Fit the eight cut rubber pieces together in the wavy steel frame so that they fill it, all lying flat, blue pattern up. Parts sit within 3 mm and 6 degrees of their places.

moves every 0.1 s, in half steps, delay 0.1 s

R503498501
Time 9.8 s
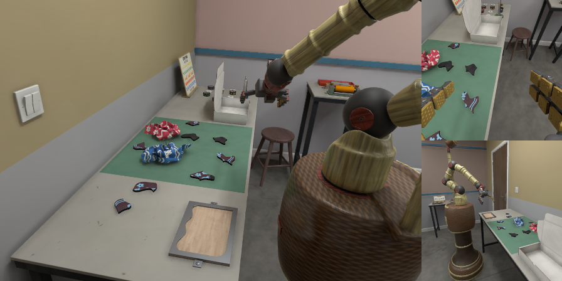C526 R556590522499560580600498503132e614485407

B500497500
B502488500
B503475500
B505463500
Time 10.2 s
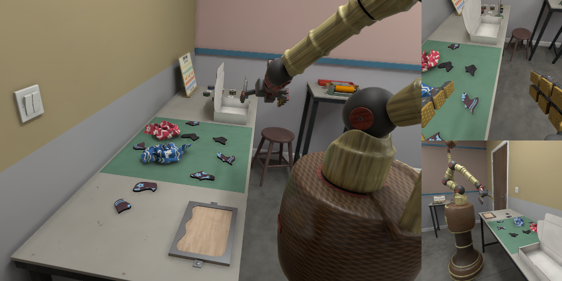C526 R556589524499559581600498503132e614485409

B506452500
B508443500
B509437501
B509434501
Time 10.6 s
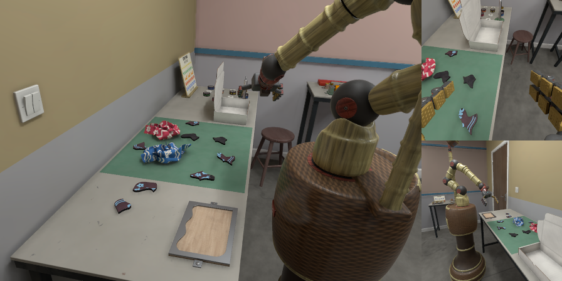C526 R555590549499560580600498503132e612485433

R501496497 B509433500
B509434500
B508438500
B507445500
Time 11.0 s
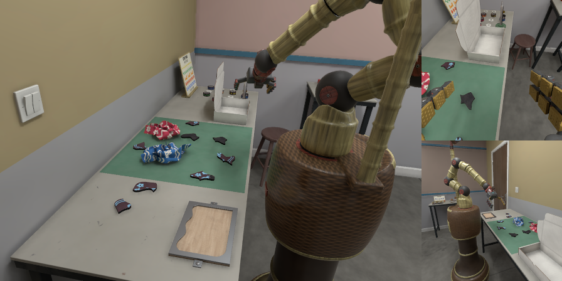C526 R554590572499560580600498503132e612485453

B506455500
B505466500
B503479500
B501491500
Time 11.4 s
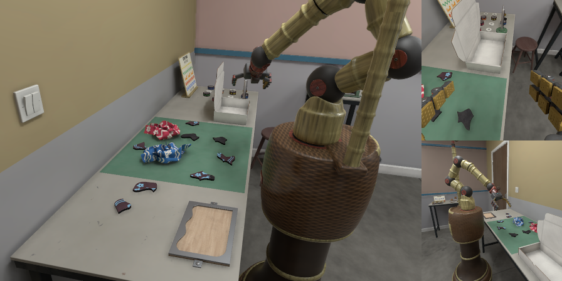C526 R553590589499560580600498503132e611484472

hold
hold
hold
hold
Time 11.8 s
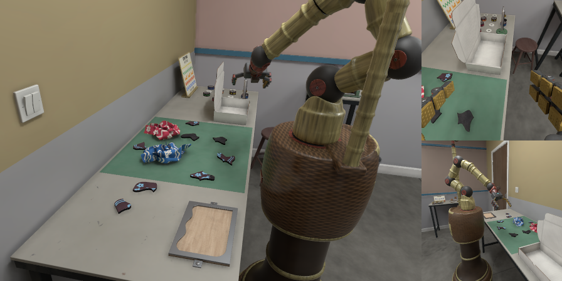C526 R553590589499559580600498503132e611484475

R488498500496498500500
R471494494488498500500
R444492487479496501500
R420492482469492502460
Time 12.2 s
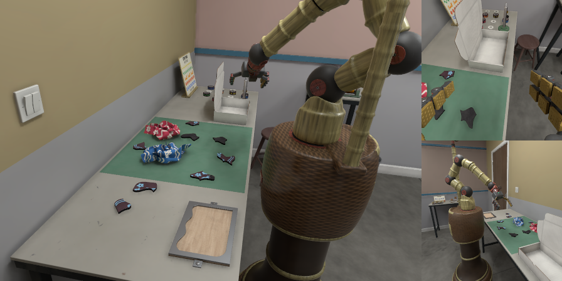C526 R549589589498563577600498504132e609482477

R397492479460488503460e449448551
R384490476456486505460
R377490473457484509500e441464553
R376490471457482514500
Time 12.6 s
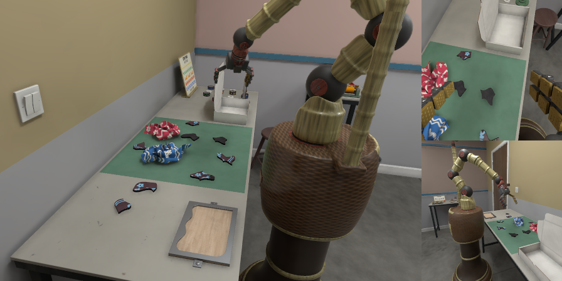C526 R525588583491583555599503512131e595470490

R374490472460480519460
R373494470464480521460
R372500471473482521460
R369500470481484518464e438512541
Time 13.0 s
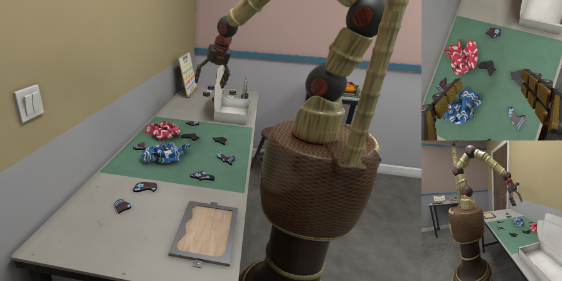C526 R502587579477591533596517521104e586465498

R371504469489484516500e438522532
R372506468496486514500e435526527
R373508470500488512500e431526524
R375512469502488511500e425530523
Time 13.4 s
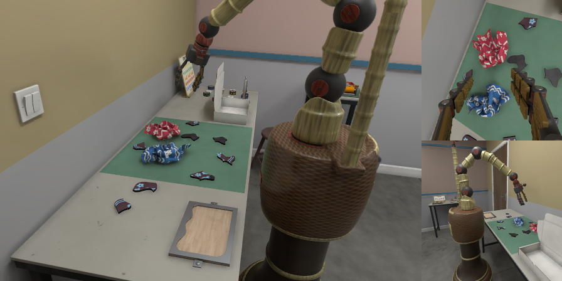C526 R476589574466591525592527528073e573469505

R373518470502488511500e424536521
R373520470503488512500
R375522469503488512500
R376522471504488514500
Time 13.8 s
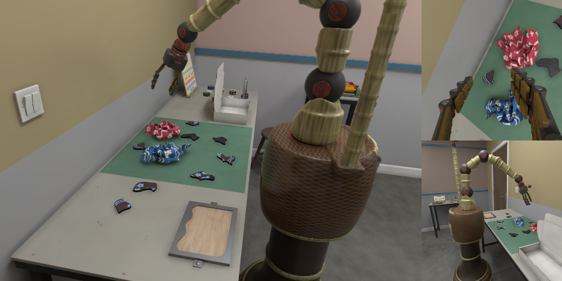C526 R450594568459588523588532536073e558475509

R387522474504490514500
R401520477504492514500
R428512480503494510500
R452506486502496508500
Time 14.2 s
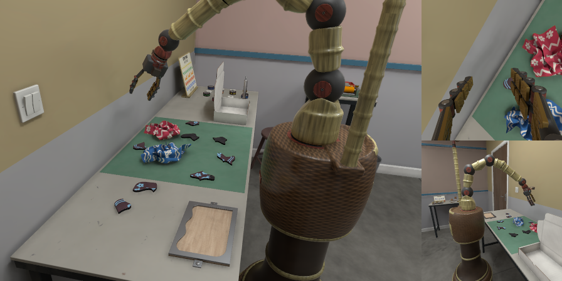C526 R427599564451584522583537542073e544483511

R477498493
hold
hold
hold
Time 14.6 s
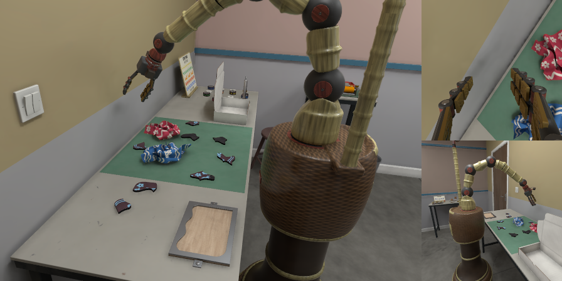C526 R423600562449583522581539543073e541486511

hold
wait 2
R505494497
hold
hold
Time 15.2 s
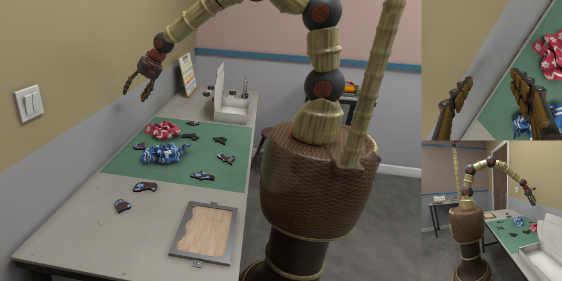C526 R423600562449583522581539543073e541486511

hold
R502496499
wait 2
R504504500
R503516498e494530501
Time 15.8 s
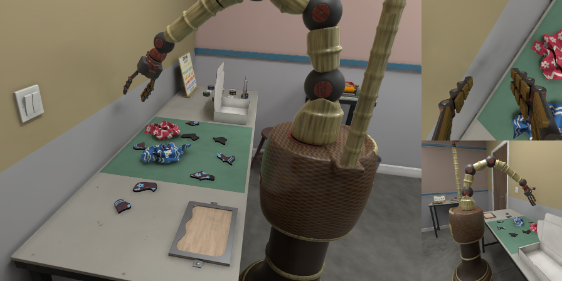C526 R423600562449583522581539543073e541486511

R503530498e494546501
R502542499e494556501
R500546500e492556502
R502556499e490562503
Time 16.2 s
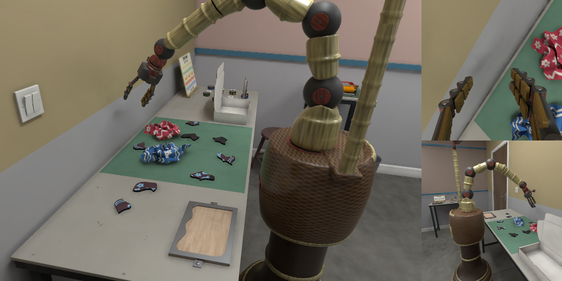C526 R423608562449583522581539543073e541495511

R503558498e490562503
R503550498e492556502
R502542499e492552502
R502540499e492550502
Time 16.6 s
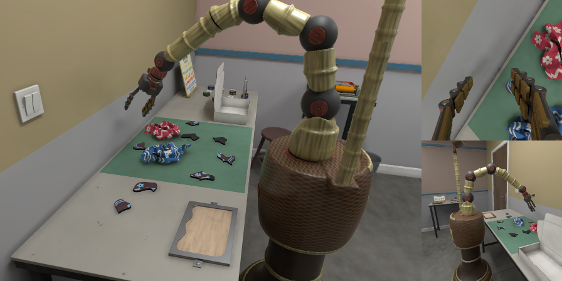C526 R423620562449583522581539543073e541506511

R503540498e492550502
R503540498e492550502
R502536499e494548501
R502538499e492548502
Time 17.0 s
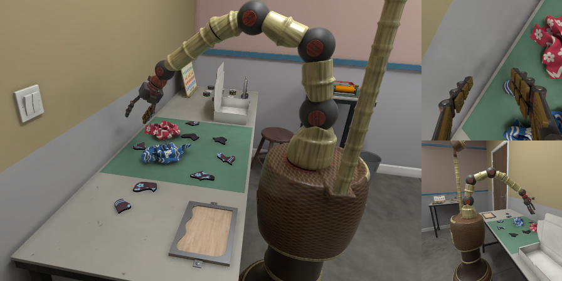C526 R423628562449583522581539543073e541515511

R502536499e492546502
R502536499e492546502
R502534499e494546501
R503536498e494546501
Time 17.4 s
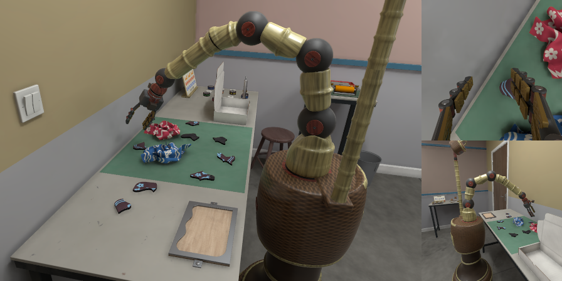C526 R423635562449583522581539543073e541521511

R503536498e494546501
R502536499e492546502
R502534499e492546502
R502528499e494542501
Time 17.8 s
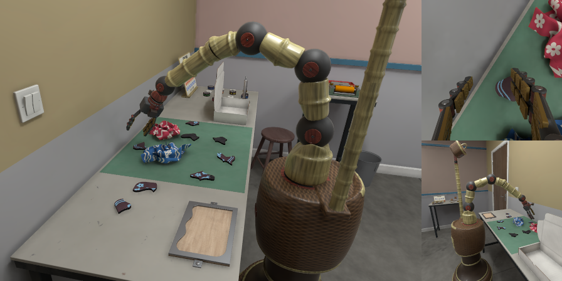C526 R423645562449583522581539543073e541531511

R502516499e497532499
hold
hold
hold
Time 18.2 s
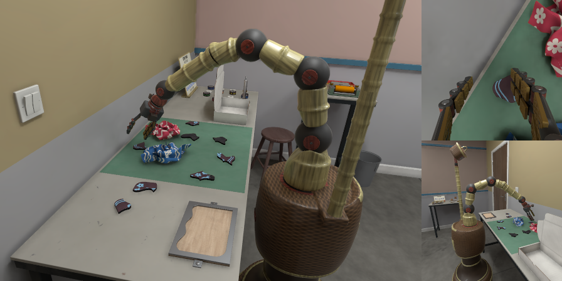C526 R423647562449583522581539543073e541534511

hold
hold
R503504498498500492500
R504510495493500483500
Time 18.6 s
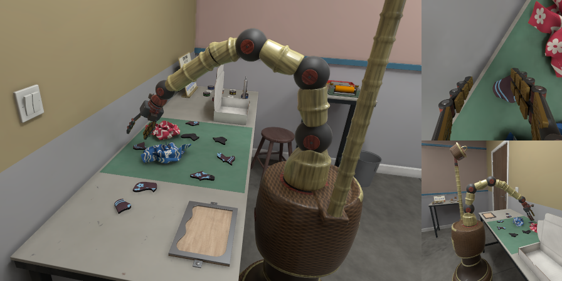C526 R423647562450584521582538543073e541534511

R503520494486498469500
R507530491482498453500
R508536490478500443500
R507540489478500443500e405598535
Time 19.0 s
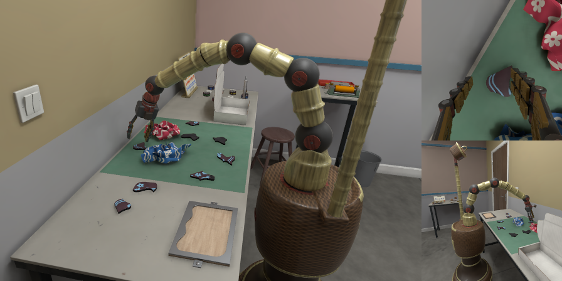C526 R424653561476597510590518540073e529542516

R507536489481500456500e418594530
R508530490487500470500
R506514494494500485500
R505510497
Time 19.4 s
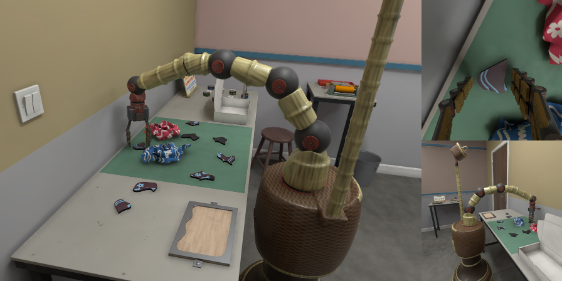C526 R425659560499600501592501539073e519553520

hold
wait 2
R502498496500500500482
hold
hold
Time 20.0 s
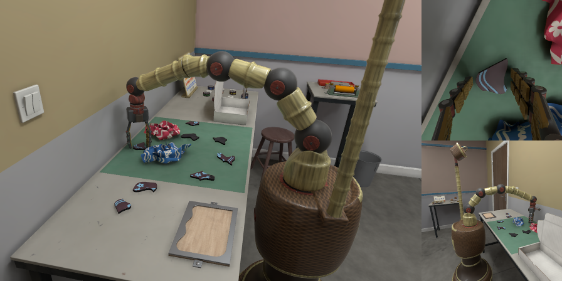C526 R425660560500600500592500539073e517555521

R502496499
hold
hold
hold
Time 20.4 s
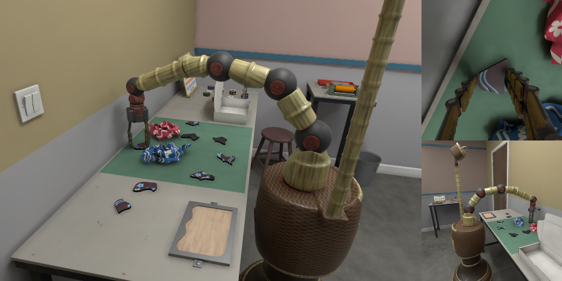C526 R425660560500600500592500539059e517556521

hold
hold
hold
R503490498
R503478498
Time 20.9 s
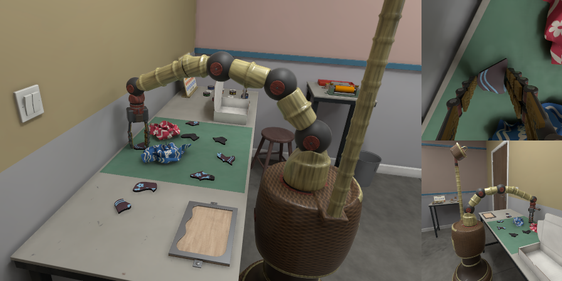C526 R425660560500600500592500539057e517556521

R502460499
R501444497
R502432496
R505428492
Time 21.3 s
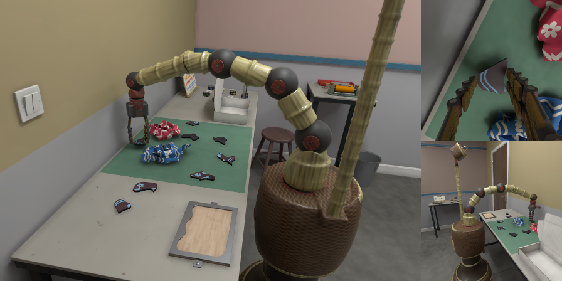C526 R425653560500600500592500539057e518553520

R516434479500504500500
R526446461500510500500
R545462434500516500500
R559476414500522500500
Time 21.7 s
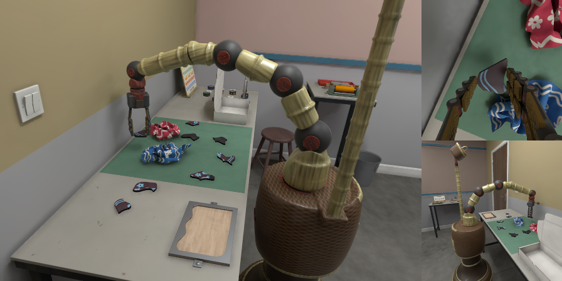C526 R429640553499600500594500533057e525542515

R570488398500526500500
R573494392499528498500
R576498388499528498500
R576498388499528498500
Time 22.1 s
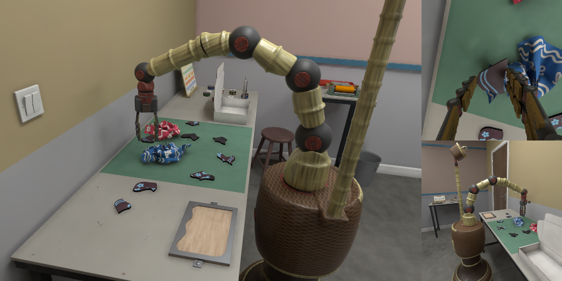C526 R444639532499600501599500515057e538529503

R576498388499528498500
R576496388499528498500
R577500390499528498500
R577502390497528499500
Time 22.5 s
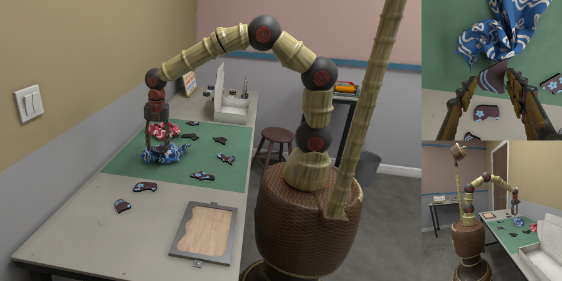C526 R459640509500600502600500495057e551521493

R575510391497528499500
R573516392497528499500
R573520392499528498500
R573520392499528498500
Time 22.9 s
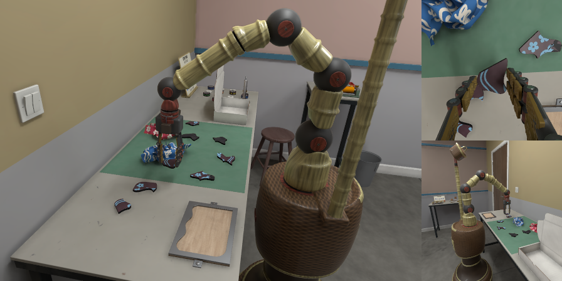C526 R474643487500600502597501476057e562517485

R573516392497528499500
R576514393496528498500
R575510391496528498500
R573512392497528499500
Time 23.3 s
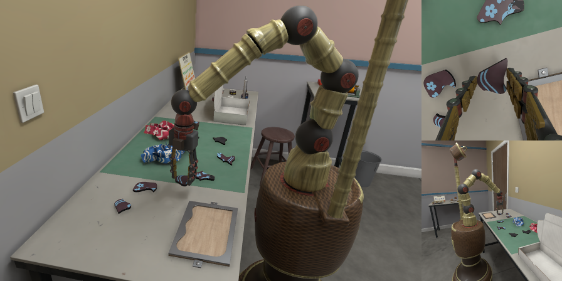C526 R488646465500600502590501457057e571515479

R568516399497526499500
R561520411497524499500
R547524433498518497500
R531526454497512499500
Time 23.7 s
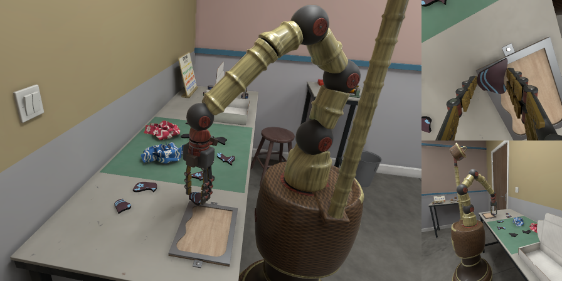C526 R501651447500600502582501443057e576514475

R515522477
R508516493497502499500
hold
R501500502
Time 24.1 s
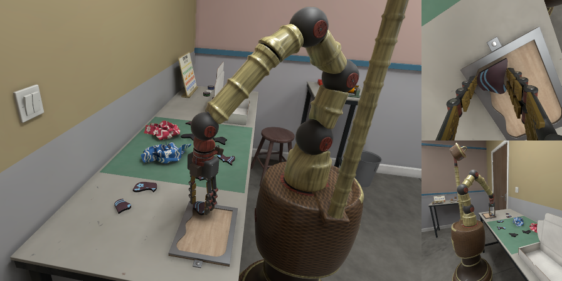C526 R503655444501600501580500441057e574516473

hold
hold
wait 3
R502498503
hold
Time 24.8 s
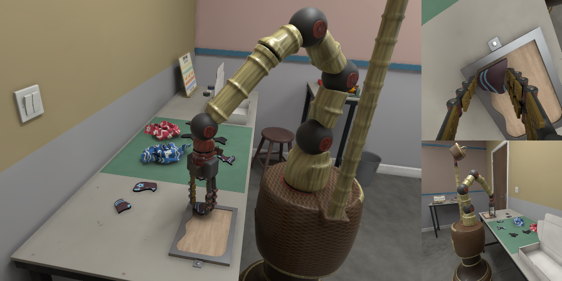C526 R502655444501600501581500441057e574516473

hold
R502496503
hold
Re500512500
hold
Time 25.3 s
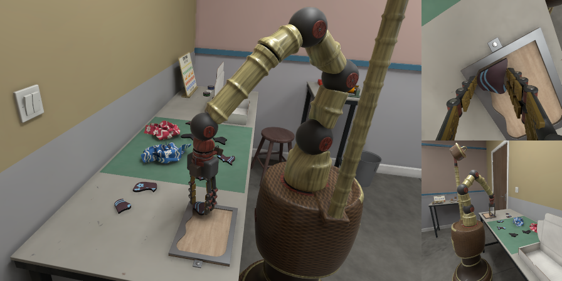C526 R502655445501600501581500441057e574516474

hold
R503498501
R502502499498498501500
R502506499
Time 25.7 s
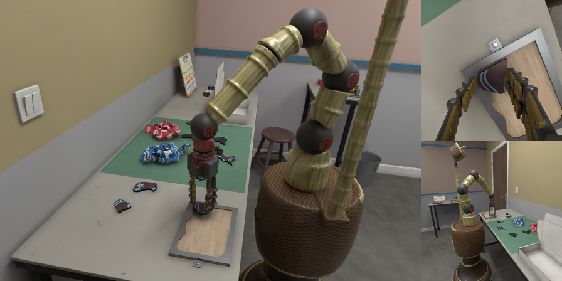C526 R502655445501600501581500441057e574516474

R501506502
R501506502
R501506502
R502506503
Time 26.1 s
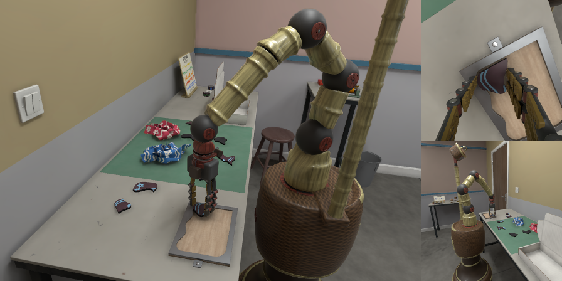C526 R502657445501600500581500441057e573517473

hold
R503500505
hold
hold
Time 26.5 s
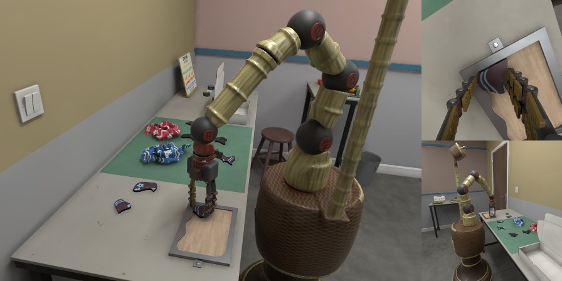C526 R502658445501600500581500441057e573517473

hold
R501498502500500500510
hold
hold
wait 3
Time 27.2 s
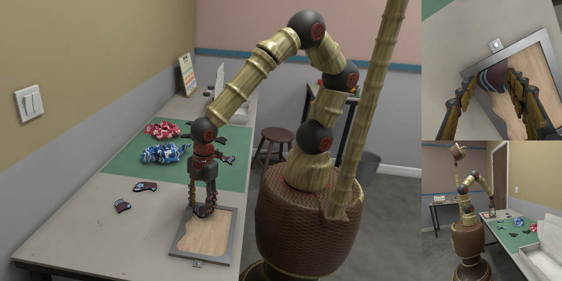C526 R502658445501600501581500441065e573517473

R503496501
hold
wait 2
R501490502
R500480504
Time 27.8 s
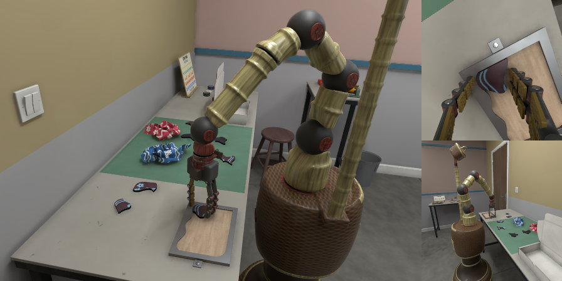C526 R502658445501600500581500441067e573517473

R497470515500508500500
R492464533500520500500
R482466560500536500500
R476472586500552500500
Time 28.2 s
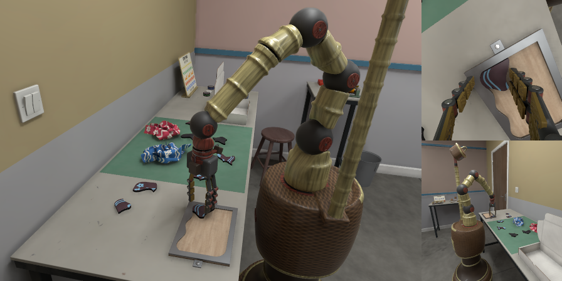C526 R501654448501600500577500437067e575516475

R473480609500564500500
R475482624501572502500e501502530
R480482632501576502500e500502532
R489482634503578501500e499500531
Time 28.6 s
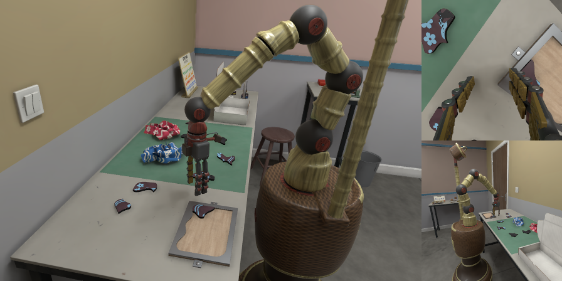C526 R495649471501600499539499408067e577515482

R496480635503578501500e499496531
R503482635503578501500e499498531
R507478635503578501500e501498530
R509474634502578499500e498498529
